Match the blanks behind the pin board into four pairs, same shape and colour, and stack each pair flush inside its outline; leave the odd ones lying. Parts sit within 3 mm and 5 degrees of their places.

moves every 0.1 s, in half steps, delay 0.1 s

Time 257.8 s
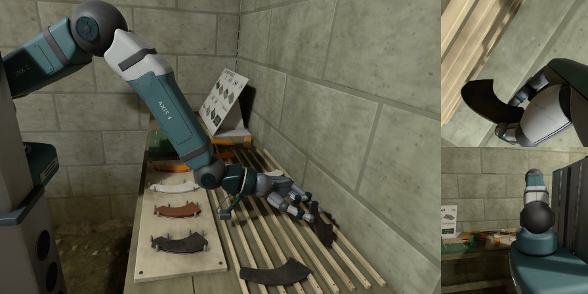C522 R554585370572522435567500574014t515527624i515568625m506544563e445499386

R472518530528502529500
R477516527533506535500
R483520527534510537500
R487522528537512536500
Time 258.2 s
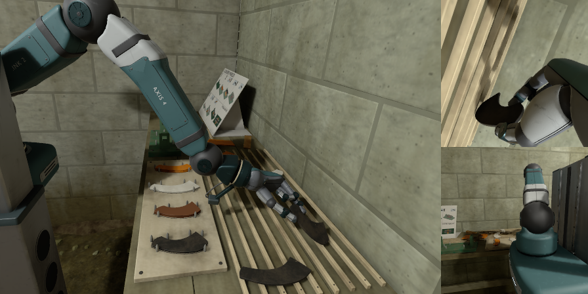C522 R548590376564548440569499572014t515527624i515568625m506544563e441493388

R492522527535516533500
R497522522530516528500
R500522518525514523500
R502522517521514517500
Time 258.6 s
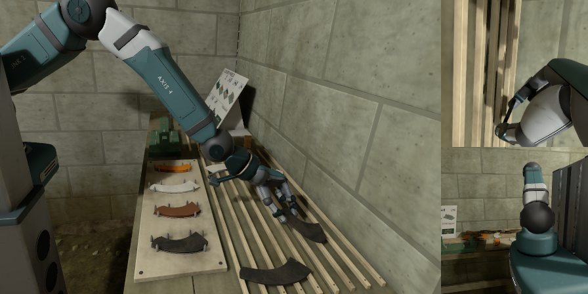C522 R546595381544573448577499564014t515527624i515568625m506544563e440492389

R501520515516510512500
R500520510
R496516507
hold
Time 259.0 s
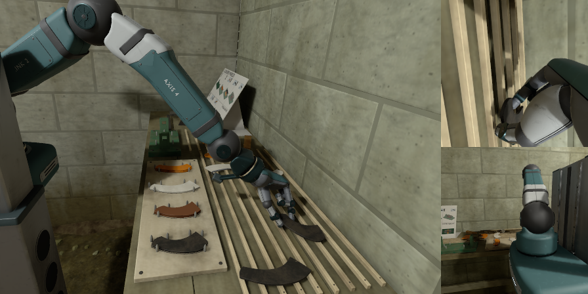C522 R546600383536580453580499560014t515527624i515568625m506544563e442494390

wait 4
R500500502
hold
hold
Rt501507499i501494499
R500496502t499500500i500499500
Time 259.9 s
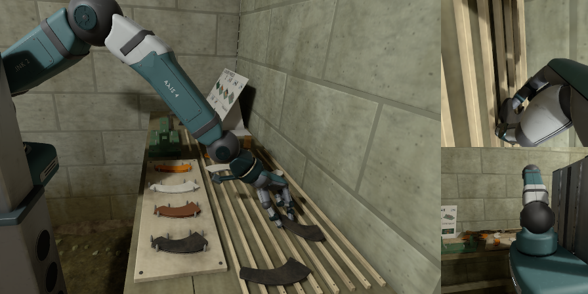C522 R545600384536580453580499560014t515527624i515568625m506544563e442495390

R500486502t500498500i500502500
R500474502t500496500i500504500
R500464500
R500462500
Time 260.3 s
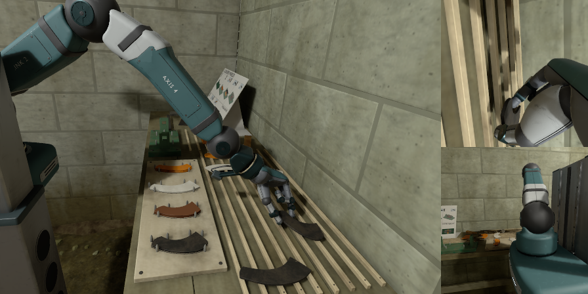C522 R545597384536580453580499560019t515524625i515571625m506544563e441493390

R500474500t500498500i500500499m500499505
Ri500499500m500498507
Rm500499509
hold
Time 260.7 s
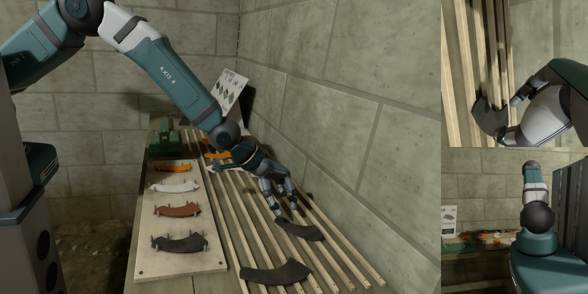C522 R545592384536580453580499560020t515522625i515572625m506543568e439490390

R499500504t501495500i500505500m500501505
R498500518502498500500m500500502
R495500538502494500500m500500502
R489500561500490502500t500498500m500500501
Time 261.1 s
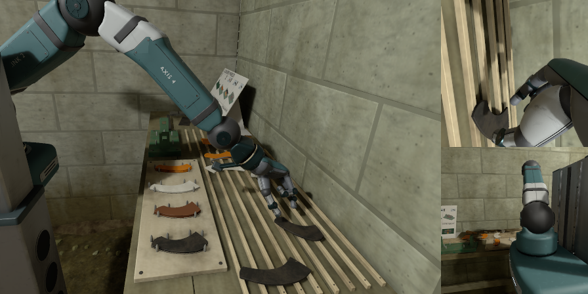C522 R545592386536581454580499561026t515518625i515576625m506543573e438490391

R487500579500486502500
R484500601502484500500
R483502615502482500500
R481502621502480500500
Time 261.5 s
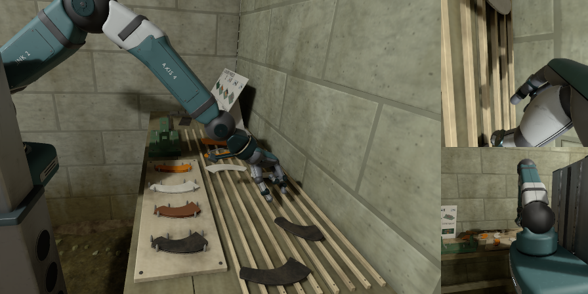C522 R542593404540581458573499568028t515517625i515577625m506543574e437489397

R481500623502480500500
R481500623502480500500
R480500625501480502500
R480502625501480502500
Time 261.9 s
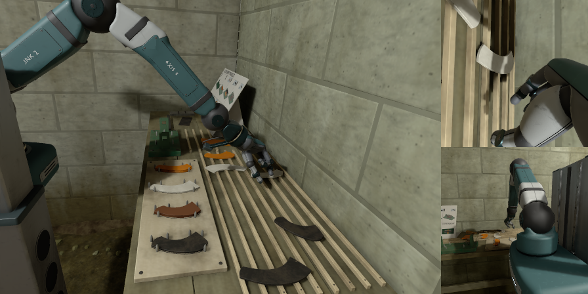C522 R539593429545582464563499578028t515517625i515577625m506543574e436489406

R480502625502480500500
R481502623502480500500
R481500621501482502500
R482500609501484502500
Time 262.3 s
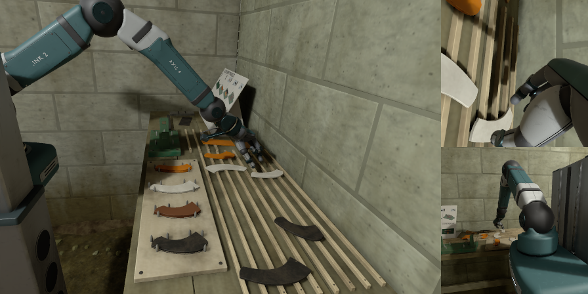C522 R535593454549582471551499586028t515517625i515577625m506543574e434491416

R484502593500486500500
R487502571500488500500
R490500551
R493500527502496500500
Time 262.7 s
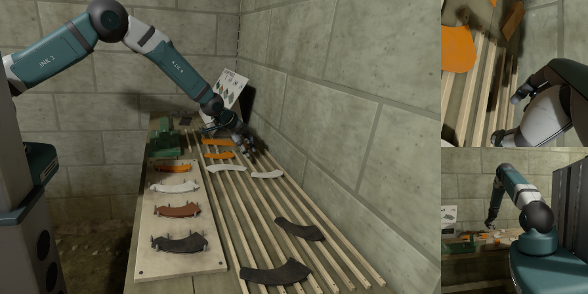C522 R532593471551583476543500590028t515517625i515577625m506543574e434494423

R497500512
hold
R500500502500500500500
hold
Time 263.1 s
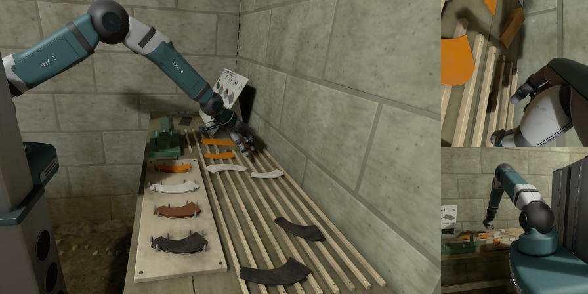C522 R532593474551583477542499591028t515517625i515577625m506543574e434495425

B495500500
B486500500
B475500500
B465500500
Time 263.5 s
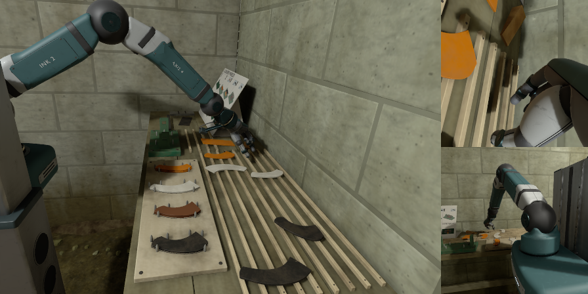C522 R532594471551583477542500591028t515517625i515577625m506543574e434495423

B456500499
B448500499
B441500500
B436500500
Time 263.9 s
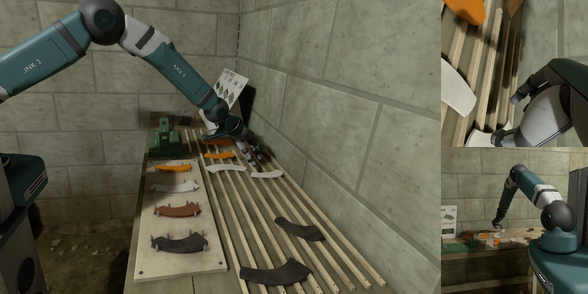C522 R536593452551583476542500591028t515517625i515577625m506543574e438495406

B432500500
B429500500
B428500500
B429500500
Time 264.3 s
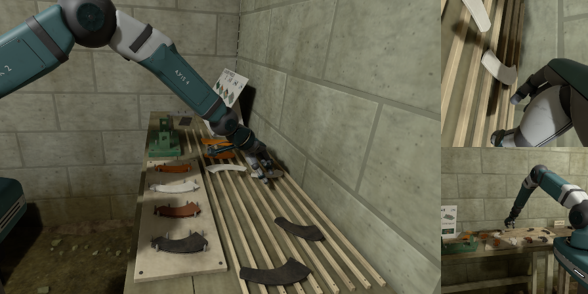C522 R542593424551583477542499591028t515517625i515577625m506543574e443495379

B432500499
B436500499
B441500500
B447500500
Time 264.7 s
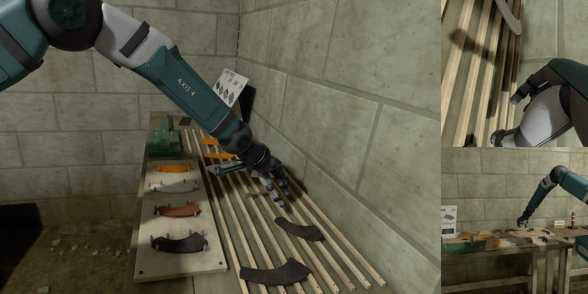C522 R548593396551583477543499590028t515517625i515577625m506543574e449495351

B455500500
B464500500
R500500500 B475500500
B485500500
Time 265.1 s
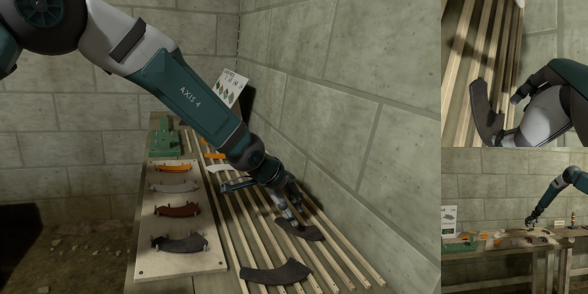C522 R551593379551583477543499591028t515517625i515577625m506543574e453495332

hold
hold
hold
hold
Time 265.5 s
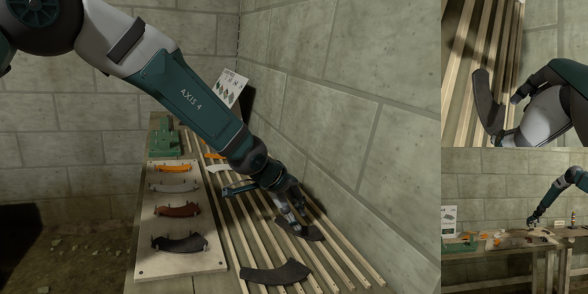C522 R552593376551583476543499590028t515517625i515577625m506543574e454495328

hold
hold
R499512504
R500524508500498498500
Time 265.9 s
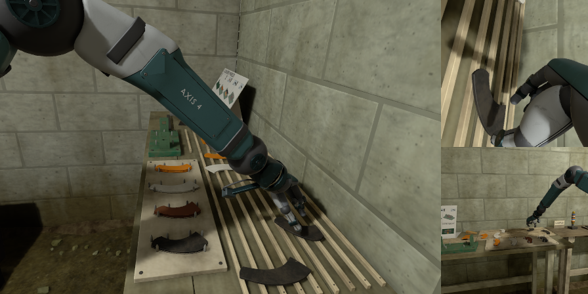C522 R552593376551583477543499590028t515517625i515577625m506543574e454495328

R500534508
R499538506
R499530504
R500518502
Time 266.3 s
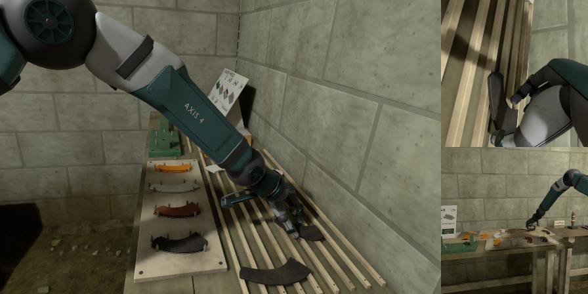C522 R552601378552582477542499591028t515517625i515577625m506543574e456498329

R500506502
hold
hold
R500500500t500506500i500495500
hold
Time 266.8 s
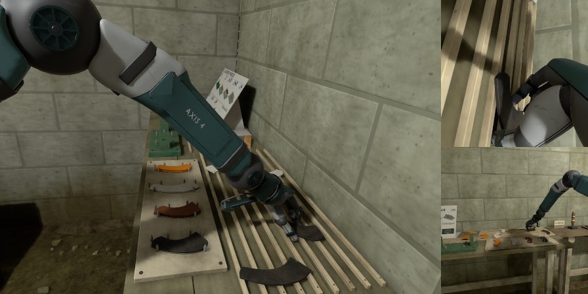C522 R552602378552582477542499591028t515517625i515577625m506543574e456500330

Ri500495500
Rt500505500i500495500
Rt500501500i500499500
Rt500510498i501490498m500500499
Rt501519495i502481495m500500497
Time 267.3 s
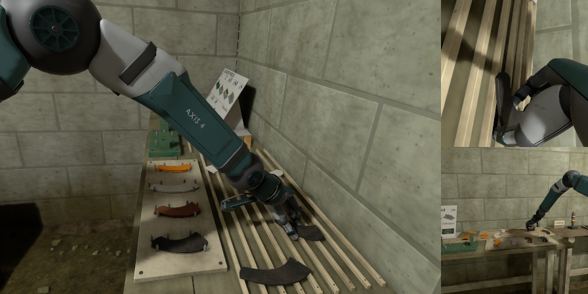C522 R552602378552582477542499591020t515523625i515572626m506543574e456500330

Rt502525492i503475492
R500494500t502525492m500500497
R500486500t503526492i504474492m500500497
R493474502500498500500t502526492m500500497
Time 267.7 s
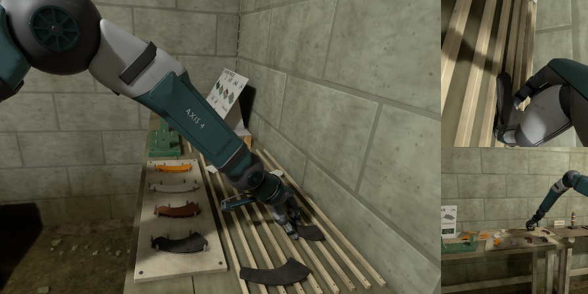C522 R552602378552582477542499591017t515525624i515570625m507543571e456500330

R483460510500496500500m500500497
R461460526500492500500i503474491m500500497
R432472543500488500500
R408486558500484500500m500500497
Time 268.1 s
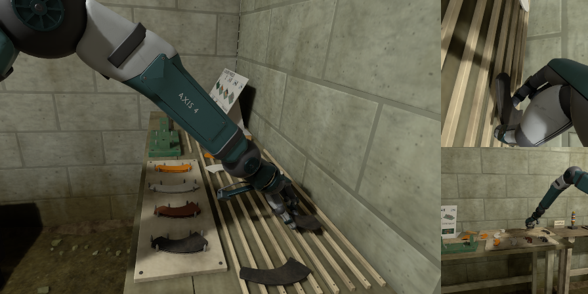C522 R548595380553582478539499592017t515525624i516570625m507543568e452494330

R395492567500480500500
R391496570500480500500t504528490i504472490m500500497
R390498572500478500500m500501498
R390498572500478500500t503528490
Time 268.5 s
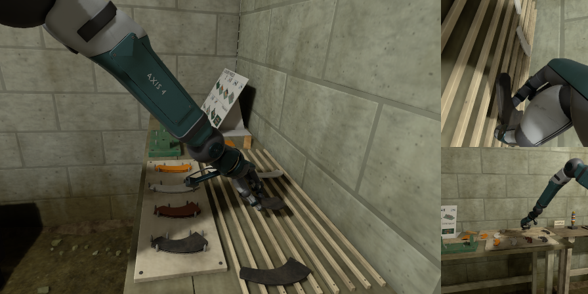C522 R528593393556582485527499596017t515525624i516570625m507543564e443487333

R388496572500478500500m500502499
R388496572500476500500
R388496574500476500500
R388498574500476500500
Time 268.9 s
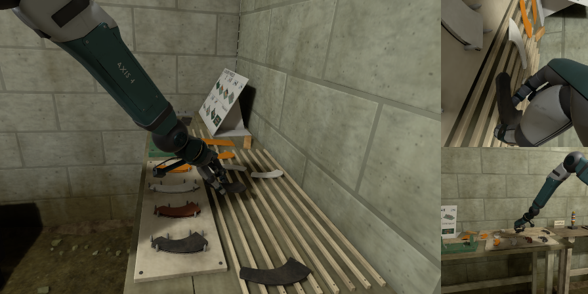C522 R505592408558581495511499599017t516525624i516570625m507545563e433483338

R388496572500476500500
R395498567500478500500
R410498559500480500500
R429498547500486500500
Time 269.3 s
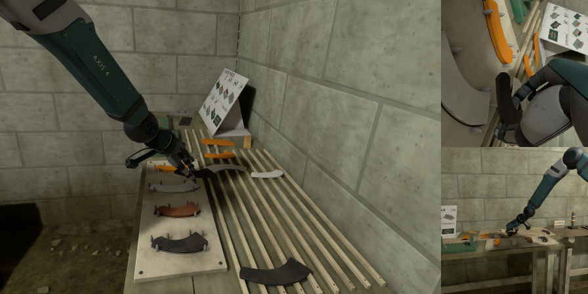C522 R483591422558581504494499600018t515525624i516570625m507546563e425481342

R447498533500490502500
R466498521500494500500
R483498510
hold
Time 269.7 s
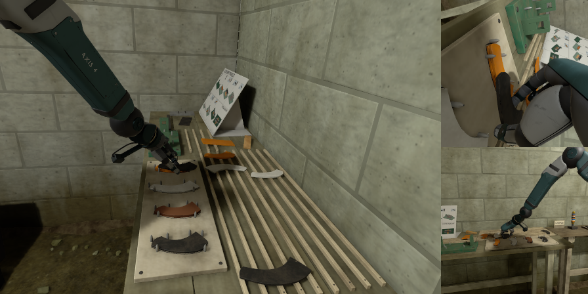C522 R472591429557581509486499599018t515525624i516570625m507546563e420481345

R498500501500500500500
hold
R500500500
Rt504528491
B494500500
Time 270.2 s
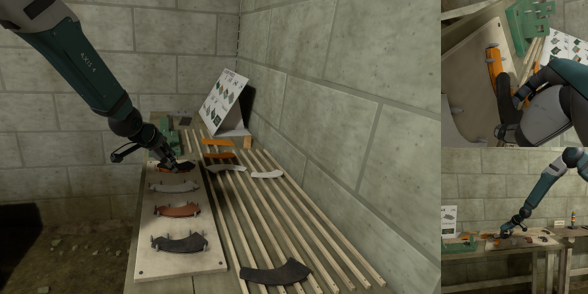C522 R471591430557581510485499599018t515525624i516570625m507546563e420481345

B483500501
B470500501
B459500501
B449500502
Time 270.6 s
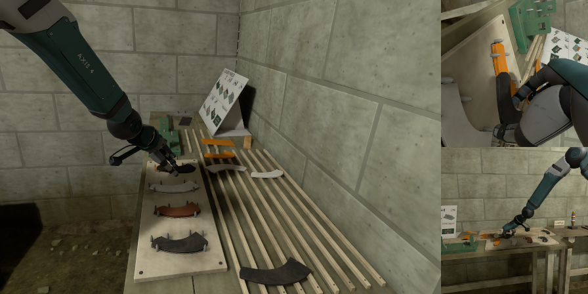C522 R472591424557581509485499599018t516525624i516570625m507546563e421481339

B441500502
B435500502
B432500502
B432500503
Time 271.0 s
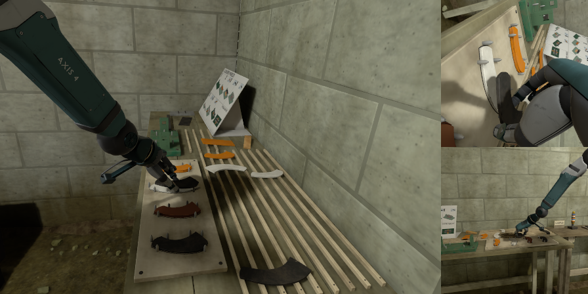C522 R476591401557581510484499599018t516525624i516570625m507546563e426481316

B435500503
B439500503
B445500502
B453500502
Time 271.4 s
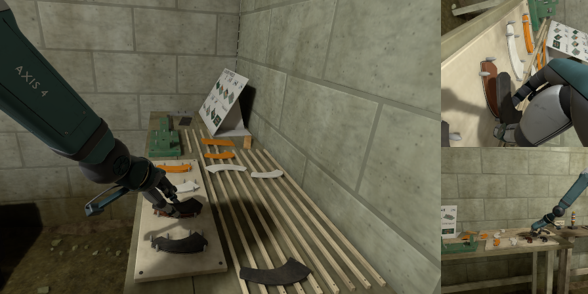C522 R481591375557581510484499599018t516525624i516570625m507546563e431481290

B464500501
B476500501
B489500500
hold
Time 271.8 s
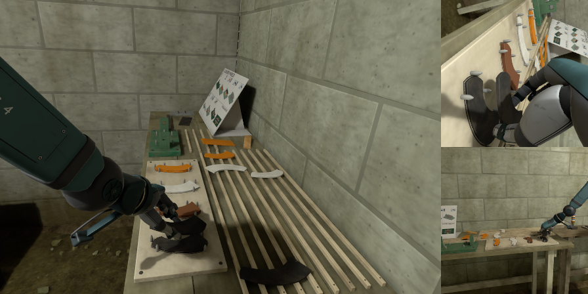C522 R484591359557581511483499599018t516525624i516570625m507546563e434481274

hold
hold
hold
hold
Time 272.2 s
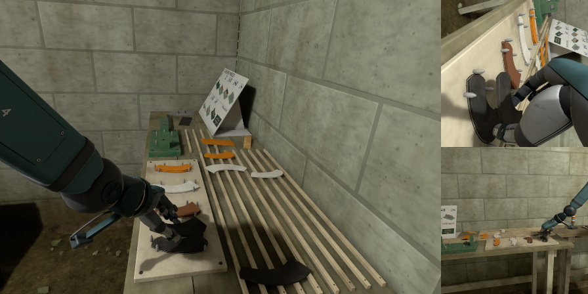C522 R484591359557581510483499599018t516525624i516570625m507546563e434481274

hold
R502516499502502499500
R504532499506502499500
R502538499
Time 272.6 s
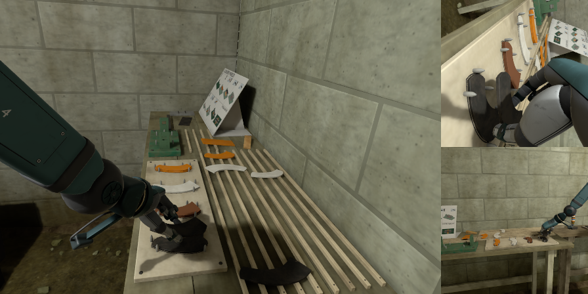C522 R484592359558581511484498599018t516525624i516570625m507546563e435481274

R500532498
R500522498
R502516500
R500510500500500500500
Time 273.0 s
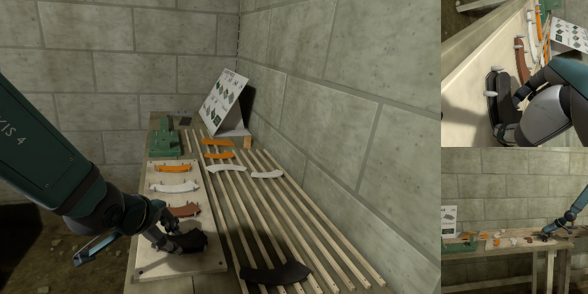C522 R485599359558581512485497599018t517525624i516570625m507546563e437485277

hold
hold
hold
Rt502514496i501485496
Rt501500500i500499500
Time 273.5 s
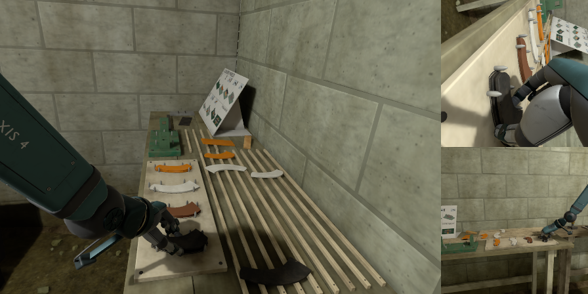C522 R485599359558581512484496599018t515525624i516570625m507546563e437485278

Rt500498500i500502500
Rt500496500i500504500
Rt500492500i500505500m500499503
Rt501492500i500504500m500499506
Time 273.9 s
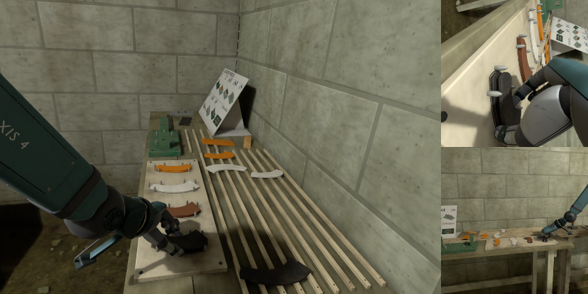C522 R485600359558581512484497599021t514524624i516574626m507546563e437486278

Rt501492501i499502500
Rt502495501i499499500m500500506
R500494502m500500505
R500482502t503497500m500499505
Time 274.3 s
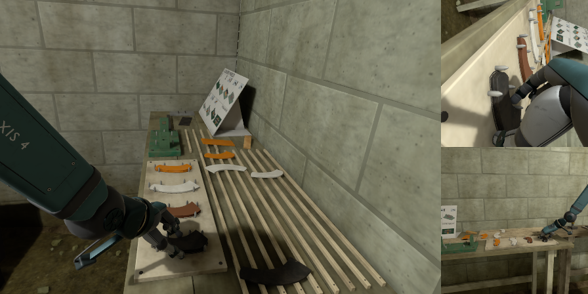C522 R485600359558581512484497599029t513517624i515577626m507544569e437486278

R500468500t502500500
R500460500t500502500
R500466500t499503500m500500501
R500482500
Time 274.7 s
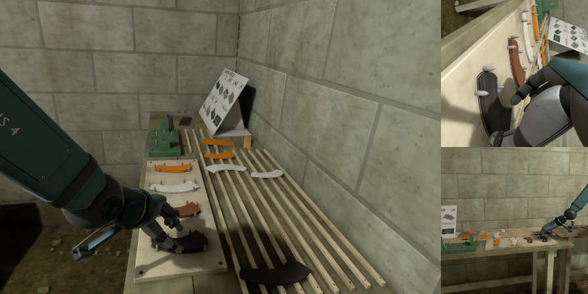C522 R485594359558581512485497599029t516516625i515576626m507543574e435483275

hold
Rt500501500
hold
Rt500499500i500501500
Rt500493501i500509501
Rt500483501i500520501
Rt500475499i500525499
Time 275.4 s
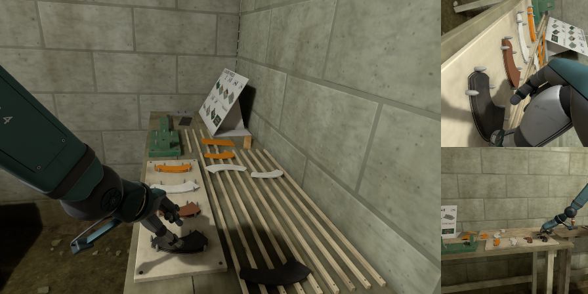C522 R485592359558581512485497599029t515516625i515578626m507544574e435481274

Rt500476498i500521497
hold
hold
hold
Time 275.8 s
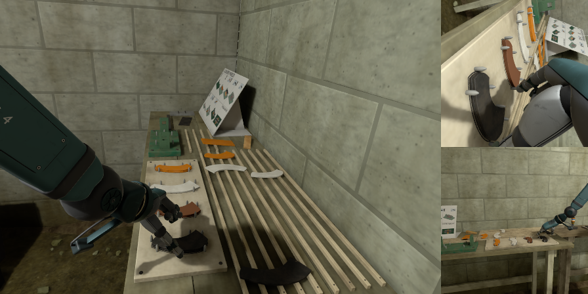C522 R485592359558581512485497599069t515490624i515604624m507544574e435481274

hold
R518502504500504500500t500515501i500489501
R539504507500506502500t500516501
R561506511500510502500t500514499i500487500
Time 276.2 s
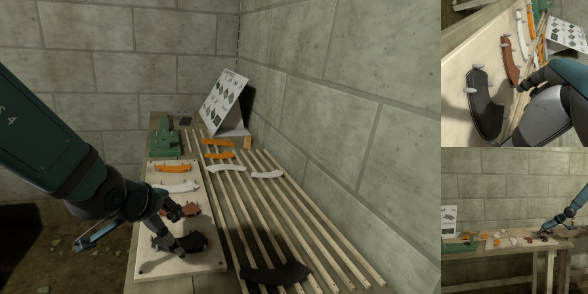C522 R487592359558581511486496599062t515495624i515599625m507544574e435482274

R579506513500512502500t500509494i500487490
R597508515497514503500t501511487i501486485
R611510518497516503500t501511484i501488484
R619512520499516504500t500505490i500497492
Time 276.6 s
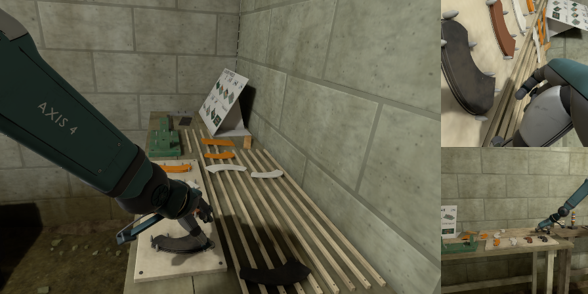C522 R504594362556582505495498600036t516511616i516580614m507544574e442488277

R617512518499516504500t500504493i500498496
R605508517499514504500t499504499i500497500m500500499
R587506513500510502500t500502498i500498499m499500500
R566504510500508500500t500506498i501494498m500500499
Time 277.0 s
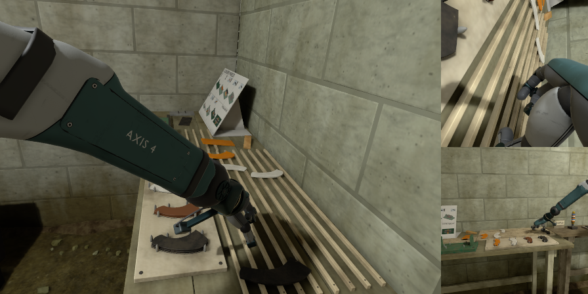C522 R527596366554584497506499600028t516517608i516576608m507544574e453500280

R548504507500506500500t500500499i500501499m500500501
R526502504
Rt500497500
hold
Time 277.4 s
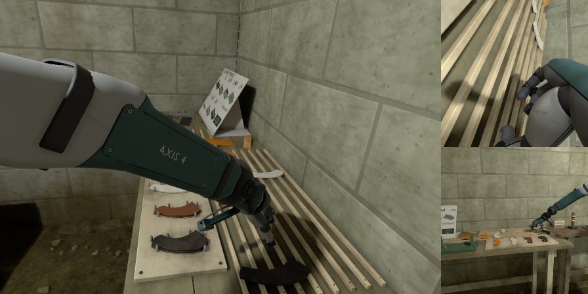C522 R535597367553585496509499600026t516518607i516576607m506544574e458508282

hold
hold
B505500500
B515500500
B526500500
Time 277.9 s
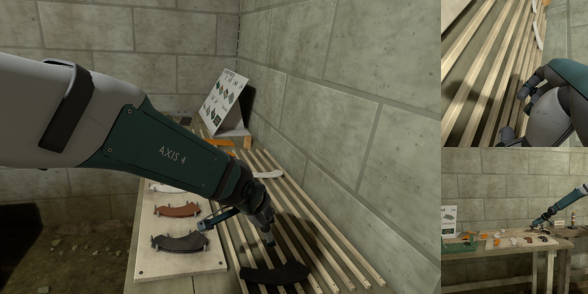C522 R535597368553584496509499600028t516517606i516577607m506544575e457508282

B536500499
B545500499
B553500498
B560500498
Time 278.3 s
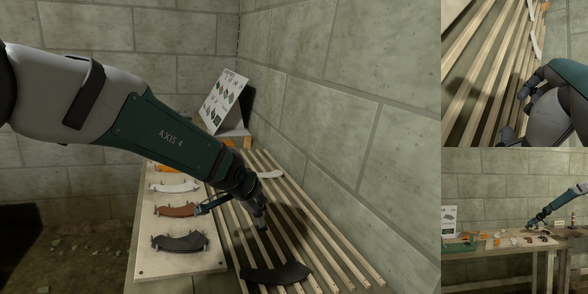C522 R532597381553584496509499600028t516517606i516577607m506544575e455508296

B565500498
B569500498
B571500498
B571500498
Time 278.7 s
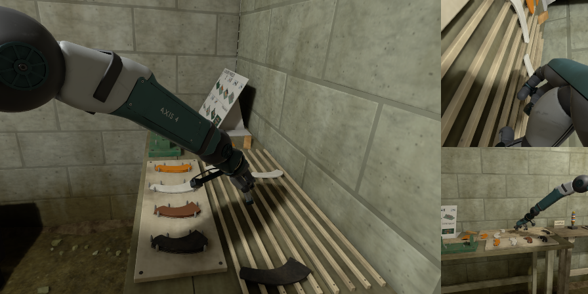C522 R527597406553584496510499600028t516517606i516577607m506544575e449508321

B569500498
B566500498
B561500498
B554500499
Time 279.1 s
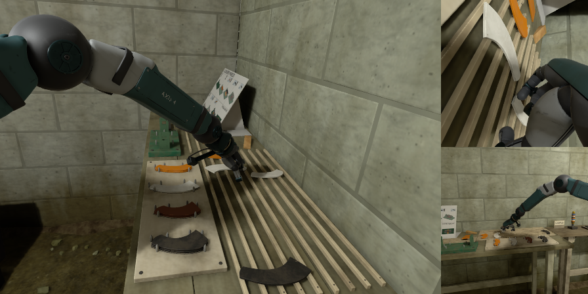C522 R522597434553584495510499599028t516517606i516577607m506544575e444508349

B546500499
B538500499
B528500499
B517500500
